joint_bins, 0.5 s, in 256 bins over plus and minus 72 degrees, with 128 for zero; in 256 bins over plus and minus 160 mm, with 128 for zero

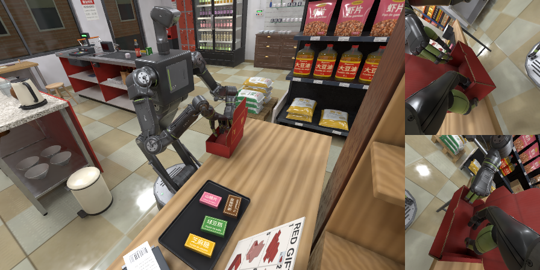R joints 26 20 -32 123 48 -94 -31, 385 -48 905, 20 -7 -98, 14 99 -4, 26, tips 15 27 124, 24 68 126, 7 67 125, -10 40 66, -21 39 59. L joints 10 34 -27 125 50 -76 -43, 369 115 840, 27 6 -96, -14 99 2, 6, tips 16 -39 123, 23 -60 124, 7 -61 124, -10 -43 55, -22 -42 51. Torso joints 435. Base. Camera 835 -783 1477, -50 66 -56, 82 57 -7

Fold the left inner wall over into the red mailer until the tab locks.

125 153 156 135 157 126 129 70 128 128 128 128 128 128 128 128 128 128 128 128 128 128 128 136 123 125 121 129 126 125 0 127 128 128 128 129 128 128 128 128 128 128 128 128 128 128 128 128 128 128
